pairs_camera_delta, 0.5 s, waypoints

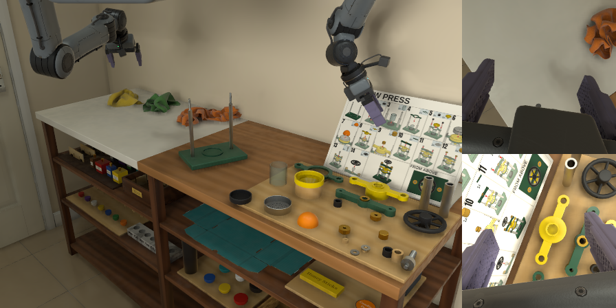R 420 -111 1206, 56 80 20, -24 39 -89, 94. L -408 -358 1650, -1 53 85, 100 -7 5, 94. Base. Camera 648, -2 -92 -40

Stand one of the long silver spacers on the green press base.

R: position x=+60 y=+41 z=-47 rotation rx=-0.3 ry=-18.4 rz=-7.7 grip=-40 | L: position x=+0 y=+0 z=-1 | base forward=+0 left=+0 turn_left=+0.0
